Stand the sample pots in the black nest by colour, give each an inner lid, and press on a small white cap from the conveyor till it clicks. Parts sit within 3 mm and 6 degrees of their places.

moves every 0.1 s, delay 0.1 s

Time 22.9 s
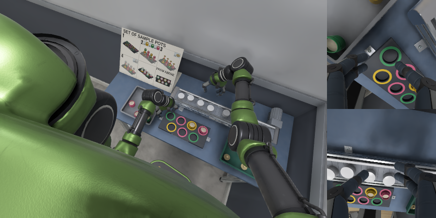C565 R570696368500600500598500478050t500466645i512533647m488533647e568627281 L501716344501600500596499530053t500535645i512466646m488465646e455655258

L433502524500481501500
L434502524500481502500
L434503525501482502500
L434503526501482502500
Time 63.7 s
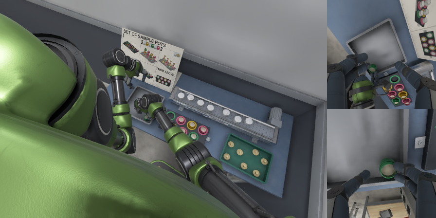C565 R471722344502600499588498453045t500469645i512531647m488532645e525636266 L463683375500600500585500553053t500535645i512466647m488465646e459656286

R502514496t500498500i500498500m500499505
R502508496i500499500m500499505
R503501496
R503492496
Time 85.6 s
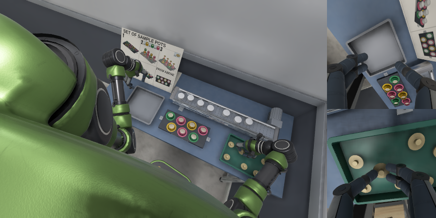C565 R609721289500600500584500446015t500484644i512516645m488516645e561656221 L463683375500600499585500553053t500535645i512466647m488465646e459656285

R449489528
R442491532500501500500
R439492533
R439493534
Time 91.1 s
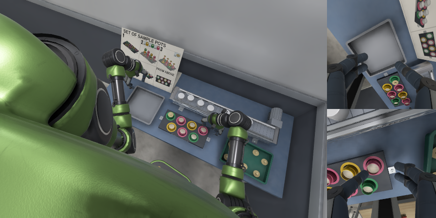C565 R569714318499600500582501443050t500466645i512533647m488533646e557656225 L463684375500600499585500553053t500535645i512466647m488465646e459656285

R564502470
R564502470499501499500
R565503470499502499500
R565504470
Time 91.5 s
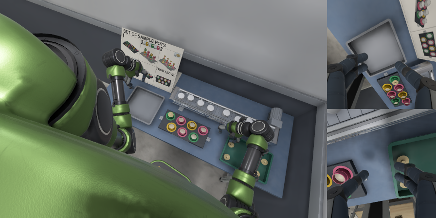C565 R591715307499600501581501442050t500466645i512533647m488533646e560656224 L463684375500600499585500553053t500535645i512466647m488465646e459656285

R564505470
R564505470500501499500
R564506470
R562508471499502499500
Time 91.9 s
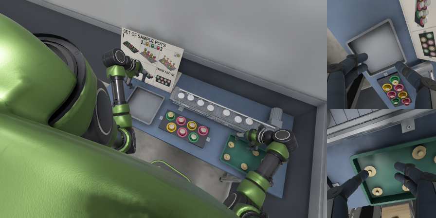C565 R613717298499600500580501440050t500466645i512533647m488533646e566655226 L463684375500600499585500553053t500535645i512466647m488465646e459656285

R550510476
R535511483
R519508490
hold
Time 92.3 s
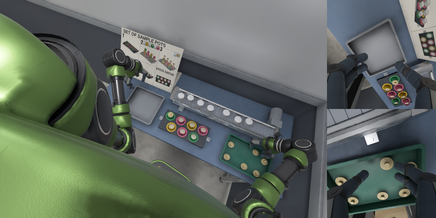C565 R631720289500600500579500439050t500466645i512533647m488533646e575653229 L463683375500600499585500553053t500535645i512466647m488465646e459656285

hold
hold
hold
hold
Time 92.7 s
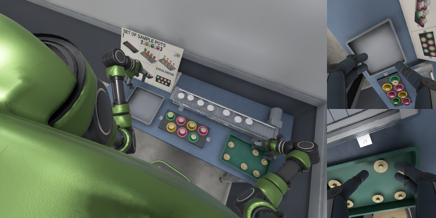C565 R633721288500600500579500439050t500466645i512533647m488533646e576653229 L463684375500600499585500553053t500535645i512466647m488465646e459656285

R498511499t500505500i500494500m500495500
R498521499
R498523499501500500500
R499517499t500505500i500494500m500495500
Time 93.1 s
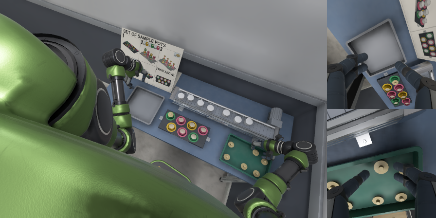C565 R633724288500600499579500439044t500469645i512529647m488530646e576653230 L463684375500600499585500553053t500535645i512466647m488465646e459656285

Rt500505500i500494500m500495500
R499503499t500505500i500494500m500495500
R499500499500500500500t500505500i500494500m500495500
Rt500505500i500494500m500495500
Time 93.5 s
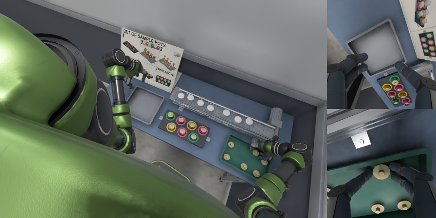C565 R632729288500600500579500439033t500474645i512523647m488525646e577652230 L463684375500600499585500553053t500535645i512466647m488465646e459656285

Rt500505500i500494500m500495500
Rt500499500i500499499m500495500
Rt500503499i500496499m500498500
R500499499t500506498i500494498m500497499
Ri500495499m500498499
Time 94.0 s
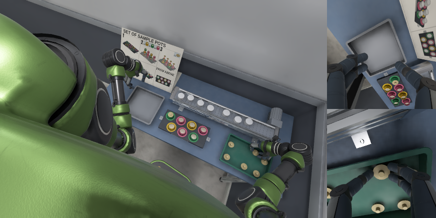C565 R632729288500600500579500439027t500476646i512520647m488520647e577652230 L463684375500600499585500553053t500535645i512466647m488465646e459656285

Rm500497499
R500499499i500496499
Rt500505499m500496499
Ri500496499
R499498499
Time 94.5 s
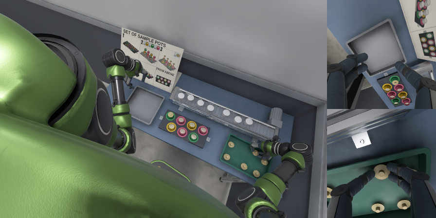C565 R633728288500600500579500439023t500479645i512518647m488520646e577652230 L463684375500600499585500553053t500535645i512466647m488465646e459656285

R499494499t500504499i500495499
R499489499t500504499m500497499
R500482500t500504499i500496499m500497499
R498476500t500504499i500496499m500497499
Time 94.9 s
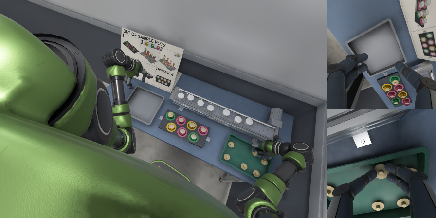C565 R632727288500600500579500439015t500483644i512514646m488517646e577652230 L463684375500600499585500553053t500535645i512466647m488465646e459656285

R488476503t500499502i500499501m500499501
R474480507t500500502i500498501m500498501
R457486512t500501502i500498501
R444489517t500504501i500496501m500497501
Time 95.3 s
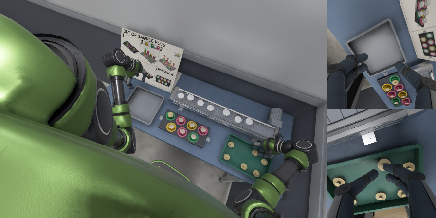C565 R629719289500600500579500439012t500485645i512512646m488515646e573653228 L463683375500600499585500553053t500535645i512466647m488465646e459656285

R448493515t500505500i500495500m500496500
R467496509t500505500i500495500m500496500
R486498503t500506500i500495500m500495500
R497500500t500505500i500497500m500496500
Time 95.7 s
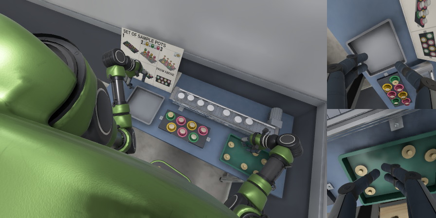C565 R613716294501600500579499439003t500489646i512507647m488511646e565656224 L463684375500600499585500553053t500535645i512466647m488465646e459656285

Rt500504500m500496500
Rt500497500i500504500m500500501
R507501496t500488500i500513500m500509500
R516503493t500480500i500521500m500518500
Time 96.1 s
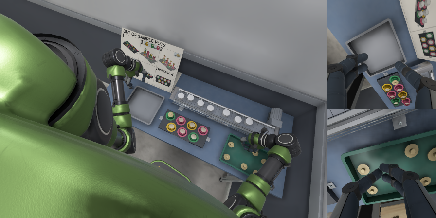C565 R612717295500600500579500439000t500493646i512505647m488507647e564656224 L463684375500600499585500553053t500535645i512466647m488465646e459656285

R532507487t500476500i500523500m500524500
R546511482i500519500m500519500
R548512482
R540510485
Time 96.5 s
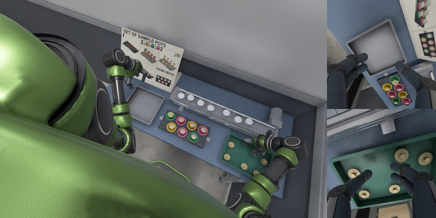C565 R621719291500600500579500439041t500470646i512528647m488528647e569655226 L463684375500600499585500553053t500535645i512466647m488465646e459656285

R524506490
hold
hold
hold
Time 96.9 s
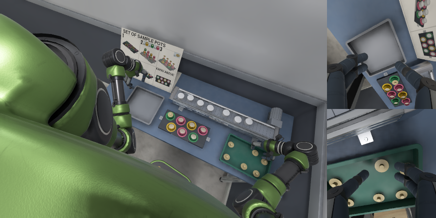C565 R631722288500600500579501439050t500466646i512533647m488533647e575653229 L463683375500600499585500553053t500535645i512466647m488465646e458656285

hold
hold
hold
hold
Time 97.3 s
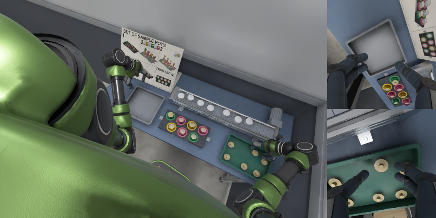C565 R632721288500600500579500439050t500466646i512533647m488533647e575653229 L463684375500600499585500553053t500535645i512466647m488465646e459656285

hold
R500510500t500503500i500497500m500497500
R500519500t500505500i500495500m500495500
R500522500t500506500i500494500m500495500
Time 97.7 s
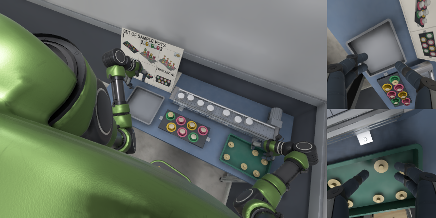C565 R632723288500600500579500439048t500467646i512532647m488532647e575653229 L463683375500600499585500553053t500535645i512466647m488465646e459656285

R500516499t500506500i500494500m500495500
R500509499t500506500i500494500m500495500
Rt500506500i500494500m500495500
Rt500506500i500494500m500495500
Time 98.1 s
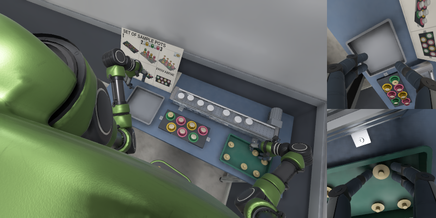C565 R632729288500600500579500439034t500475646i512525647m488526647e576652230 L463684375500600499585500553053t500535645i512466647m488465646e459656285

Rt500506500i500494500m500495500
R499499500t500506500i500494500m500495500
Rt500503499i500497499m500498499
Rt500508497i500494498m500494498
R500499499t500513495i500490496m500490497
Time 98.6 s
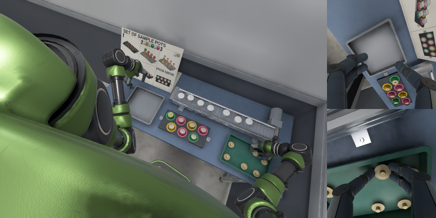C565 R632729288500600500579500439026t500479646i512521647m488523647e577652230 L463684375500600499585500553053t500535645i512466647m488465646e459656285

hold
Rt500506498i500495499m500495499
R499500499t500501500
Rt500502500i500498500m500498500
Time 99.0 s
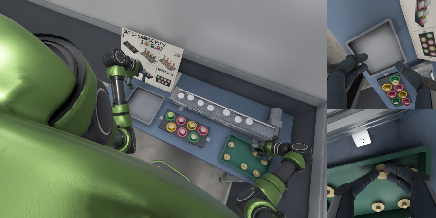C565 R632728288500600500579500439014t500485644i512516645m488518645e577652230 L463684375500600499585500553053t500535645i512466647m488465646e459656285

R499500499t500503499i500497499
R499499499t500504499m500497499
R499495499
R499489499t500505498i500495499m500496499
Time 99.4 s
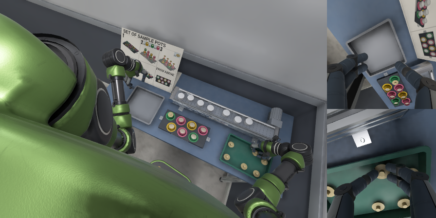C565 R632728288500600500579500439014t500485644i512516646m488518645e576653230 L463684375500600499585500553053t500535645i512466647m488465646e459656285

R500480499
R498475499
R488476502
R475481507
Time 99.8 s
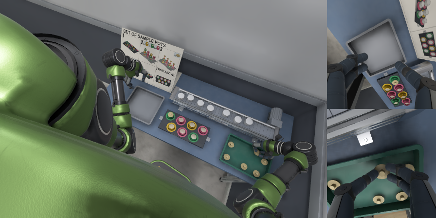C565 R632722288500600500579500439014t500485644i512516646m488518646e575653229 L463683375500600499585500553053t500535645i512466647m488465646e459656285

R458486513
R444489517
R436491520
R433493520t500506498i500495498m500495499
